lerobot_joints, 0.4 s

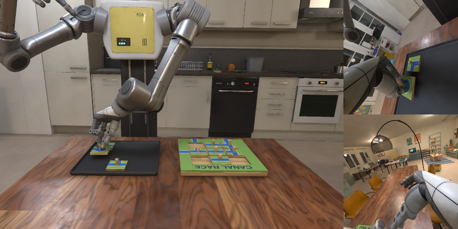R joints 40 44 3 120 -119 81 -112, 594 -151 493, 22 75 -62, 98 -18 12, 104, tips 9 -10 133, 25 112 135, 7 113 135, -11 113 131. L joints 85 21 -133 73 22 33 15, 583 -69 48, 23 -30 -93, 71 70 -6, 0, tips 17 -38 134, 17 -61 136, 7 -47 75, -11 -43 67. Torso joints 794. Camera 1333 139 351, -97 5 -25, 5 100 1
{"right_j1.pos": 39.6, "right_j2.pos": 44.0, "right_j3.pos": 3.1, "right_j4.pos": 119.8, "right_j5.pos": -119.4, "right_j6.pos": 80.7, "right_j7.pos": -111.7, "right_grip.pos": 100, "right_thumb_x.pos": 8.8, "right_thumb_y.pos": -9.9, "right_thumb_z.pos": 133.1, "right_index_x.pos": 24.9, "right_index_y.pos": 112.2, "right_index_z.pos": 134.9, "right_middle_x.pos": 6.5, "right_middle_y.pos": 112.7, "right_middle_z.pos": 135.3, "right_ring_x.pos": -11.4, "right_ring_y.pos": 113.1, "right_ring_z.pos": 131.4, "left_j1.pos": 84.7, "left_j2.pos": 20.5, "left_j3.pos": -133.0, "left_j4.pos": 73.4, "left_j5.pos": 22.1, "left_j6.pos": 33.1, "left_j7.pos": 15.2, "left_grip.pos": 0, "left_thumb_x.pos": 16.5, "left_thumb_y.pos": -38.2, "left_thumb_z.pos": 134.3, "left_index_x.pos": 17.2, "left_index_y.pos": -61.1, "left_index_z.pos": 135.5, "left_middle_x.pos": 7.2, "left_middle_y.pos": -47.2, "left_middle_z.pos": 75.4, "left_ring_x.pos": -10.6, "left_ring_y.pos": -43.4, "left_ring_z.pos": 66.7, "t1.pos": 793.6}

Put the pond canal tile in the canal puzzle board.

{"right_j1.pos": 39.6, "right_j2.pos": 44.0, "right_j3.pos": 3.1, "right_j4.pos": 119.7, "right_j5.pos": -119.4, "right_j6.pos": 80.7, "right_j7.pos": -111.8, "right_grip.pos": 100, "right_thumb_x.pos": 8.8, "right_thumb_y.pos": -9.9, "right_thumb_z.pos": 133.1, "right_index_x.pos": 24.9, "right_index_y.pos": 112.2, "right_index_z.pos": 134.9, "right_middle_x.pos": 6.5, "right_middle_y.pos": 112.7, "right_middle_z.pos": 135.4, "right_ring_x.pos": -11.4, "right_ring_y.pos": 113.1, "right_ring_z.pos": 131.4, "left_j1.pos": 83.6, "left_j2.pos": 32.5, "left_j3.pos": -123.7, "left_j4.pos": 89.7, "left_j5.pos": 23.5, "left_j6.pos": 14.2, "left_j7.pos": 18.2, "left_grip.pos": 0, "left_thumb_x.pos": 17.4, "left_thumb_y.pos": -50.7, "left_thumb_z.pos": 130.5, "left_index_x.pos": 19.1, "left_index_y.pos": -49.9, "left_index_z.pos": 131.7, "left_middle_x.pos": 7.2, "left_middle_y.pos": -47.2, "left_middle_z.pos": 71.5, "left_ring_x.pos": -10.6, "left_ring_y.pos": -44.3, "left_ring_z.pos": 62.8, "t1.pos": 793.3}
